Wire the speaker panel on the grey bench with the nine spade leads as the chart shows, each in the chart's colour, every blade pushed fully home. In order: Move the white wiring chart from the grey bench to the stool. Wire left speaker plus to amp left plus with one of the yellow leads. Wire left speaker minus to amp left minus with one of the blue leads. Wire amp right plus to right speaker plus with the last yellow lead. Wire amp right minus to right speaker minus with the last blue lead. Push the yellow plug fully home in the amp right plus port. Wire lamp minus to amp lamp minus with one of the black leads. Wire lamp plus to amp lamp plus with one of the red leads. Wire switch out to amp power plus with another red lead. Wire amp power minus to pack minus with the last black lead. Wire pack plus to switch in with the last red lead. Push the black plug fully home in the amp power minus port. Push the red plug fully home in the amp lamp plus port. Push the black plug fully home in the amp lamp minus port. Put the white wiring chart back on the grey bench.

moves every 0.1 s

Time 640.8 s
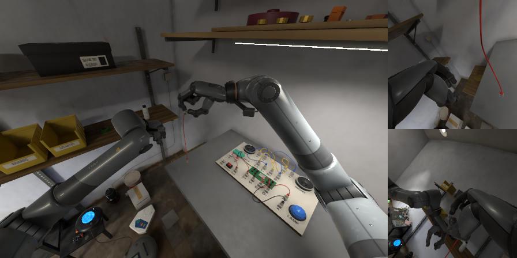C535 R493549345434574511427433513001t517533608i525555610m506545565r487542558e594584291 L463597364517598513499513401023t517473623i525434624m506433624r487459567e395594277 E500536

hold
hold
hold
hold
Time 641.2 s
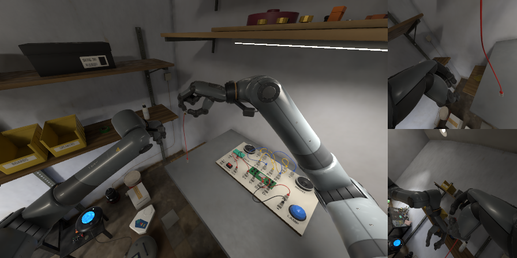C535 R493549345434574511427433513001t517533608i525555610m506545565r487542558e594584291 L463597364517598513499513401023t517473623i525434624m506433624r487459567e395594277 E500536

L500501500t500501500i500498500m500499500
R499500500 L501504500501502498500t500503500i500497500m500497500
L502509500502505495500
R498499499 L504516499503508491500
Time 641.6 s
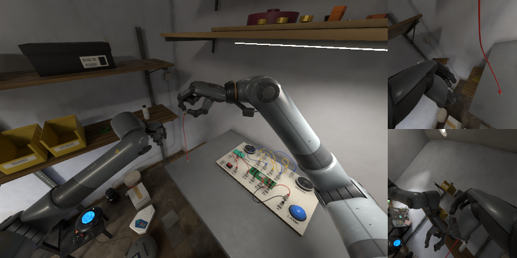C535 R492549345434574511427433513001t517533608i525555610m506545565r487542558e593584291 L463598364519597513497514401027t517475623i525432624m506432624r487459567e395596274 E500536

R498499500500501500500 L505523499505511488500
R499499500 L506531500506515484500
L507535500507517482500
L509537500507518481500
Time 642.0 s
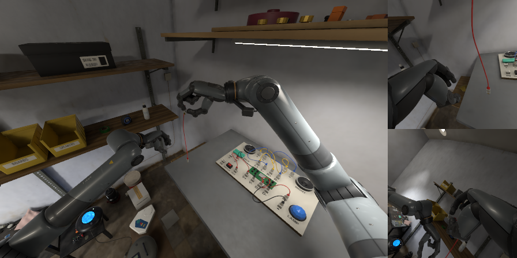C535 R492548345434574512427433514001t517533608i525555610m506545565r487542558e594583291 L467609364541590514482523404029t517476623i526431624m506430624r487459567e393603262 E500536

L509537501507518481500
L507534501507516482500
L505529502505512485500
L504520502504509489500
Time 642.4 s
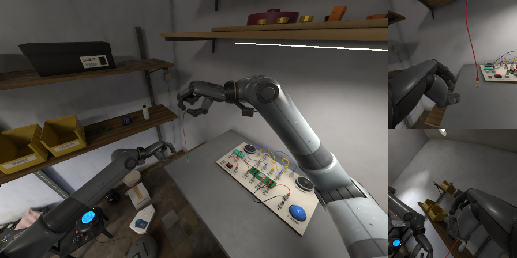C535 R492548345434574512427433514001t517533608i525555610m506545565r487542558e594583291 L472625364568573507467539414029t517476623i526431624m506430624r487459567e393604259 E500536

L504512500503506493500
L502506499501503496500
hold
hold
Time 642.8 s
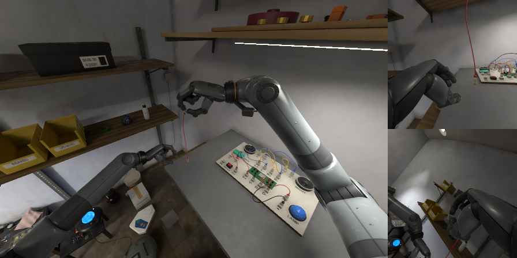C535 R492548345434574512427433514001t517533608i525555610m506545565r487542558e593583291 L473628364573568505465544417029t517476623i526431624m506430624r487459567e395606259 E500536

hold
L503498501498500503500
L506497502496500506500
L510496504494499510500
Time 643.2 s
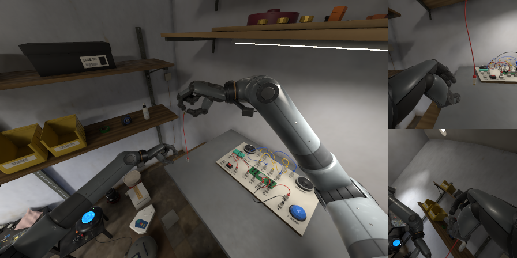C535 R492548345434574512427433514001t517533608i525555610m506545565r487542558e594583291 L474627364570571503463540416029t517476623i526431624m506430624r487459567e394604261 E500536

L514495505491498514500
L518494507488497517500
L519494507486496519500
L520494505487497519500
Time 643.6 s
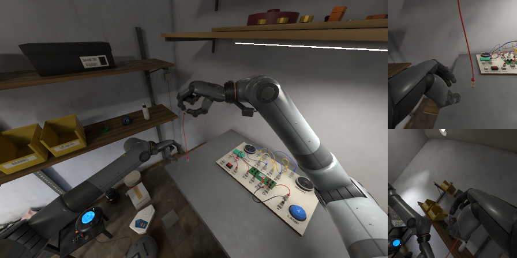C535 R492548345434574512427433514001t517533608i525555610m506545565r487542558e594583291 L479626366554584494460520411029t517476623i526431624m506430624r487459567e396598273 E500536

L519495502490497516500
L518496496493498511500
L516497490495499507500
L513499487
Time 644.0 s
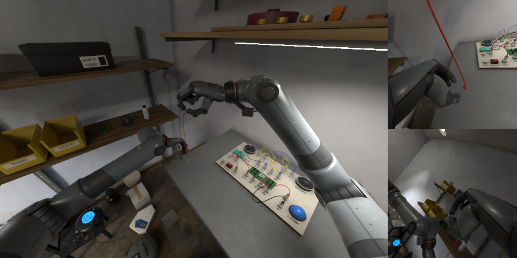C535 R492548345434574512427433514001t517533608i525555610m506545565r487542558e593583291 L486625366536592484461499408029t517476623i526431624m506430624r487459567e401595282 E500536

L511500486499500501500
L508500489
L506500493
hold
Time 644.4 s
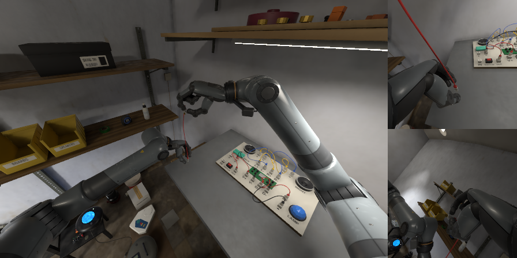C535 R492548345434574512427433514001t517533608i525555610m506545565r487542558e594583291 L490625361534592482462496408029t517476623i526431624m506430624r487459567e402596282 E500536

L501500499
hold
hold
L499500501
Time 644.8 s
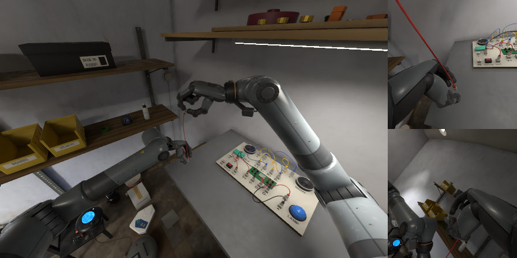C535 R492548345434574512427433514001t517533608i525555610m506545565r487542558e594583291 L491625360534592482462496408029t517476623i526431624m506430624r487459567e402596282 E500536

L499500502
hold
hold
hold
Lt500494500i500504500m500505500
